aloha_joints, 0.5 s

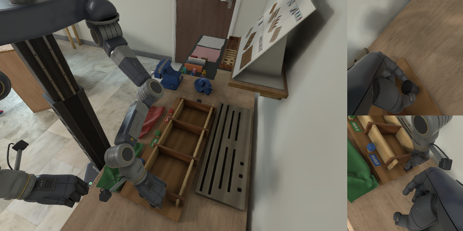R joints 88 78 -100 118 89 -49 -22, 393 -234 162, 4 4 -100, 67 74 5, 22, tips 15 21 124, 15 73 126, 6 43 74, -10 41 66, -22 39 59. L joints -10 56 -68 57 16 -76 73, 572 -88 55, -1 0 -100, -99 -12 1, 12, tips 15 -28 124, 15 -65 125, 7 -45 63, -10 -42 57, -22 -42 52. Torso joints 694. Base. Camera 738 -192 720, -41 54 -74, 79 62 1
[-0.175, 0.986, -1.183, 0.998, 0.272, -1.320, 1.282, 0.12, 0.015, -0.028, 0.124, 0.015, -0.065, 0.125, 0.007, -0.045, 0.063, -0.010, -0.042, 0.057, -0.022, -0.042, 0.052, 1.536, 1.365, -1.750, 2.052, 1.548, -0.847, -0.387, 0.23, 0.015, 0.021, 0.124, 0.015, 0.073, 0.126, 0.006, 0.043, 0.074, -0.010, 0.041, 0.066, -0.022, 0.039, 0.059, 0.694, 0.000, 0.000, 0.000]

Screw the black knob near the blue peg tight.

[-0.129, 0.971, -1.200, 1.044, 0.285, -1.263, 1.183, 0.00, 0.018, -0.058, 0.113, 0.020, -0.035, 0.113, 0.007, -0.045, 0.063, -0.011, -0.042, 0.056, -0.021, -0.042, 0.051, 1.536, 1.365, -1.750, 2.052, 1.548, -0.847, -0.387, 0.24, 0.015, 0.021, 0.124, 0.015, 0.074, 0.126, 0.006, 0.043, 0.074, -0.010, 0.041, 0.066, -0.021, 0.039, 0.059, 0.694, 0.000, 0.000, 0.000]
